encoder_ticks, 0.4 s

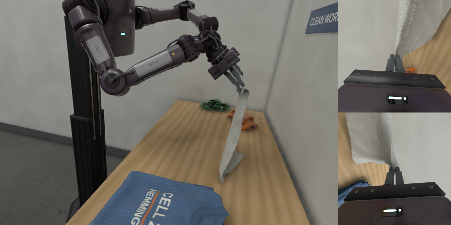R joints 31 12 -21 98 -21 -77 -46, 675 -128 1212, 73 -1 -68, 68 -1 73, 5. L joints 106 30 -115 93 -48 -29 57, 680 118 1214, 74 -1 -68, -68 1 -74, 4. Torso joints 939. Base. Camera 626 -933 1372, -24 90 -36, 96 29 7
2399,2185,1810,3159,1811,1170,1527,5,3251,2394,741,3109,1497,1717,2699,4,939,0,0,2048

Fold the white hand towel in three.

2304,2231,1784,3242,1826,1172,1558,3,3226,2421,717,3199,1497,1659,2745,0,940,0,0,2048
